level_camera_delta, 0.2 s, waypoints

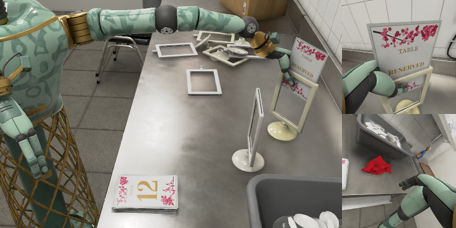R -253 424 431, 0 100 0, 65 0 -76, 81, tips 13 -10 103, 18 89 104, 3 90 105. L 339 488 786, 30 80 -53, -82 -7 -57, 0, tips 13 -35 105, 18 -46 106, 4 -46 105. Camera 663, 0 61 79, 100 0 0

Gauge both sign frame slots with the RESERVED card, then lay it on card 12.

R500500500 L502500497503499500500t500497499i500501499m500502500
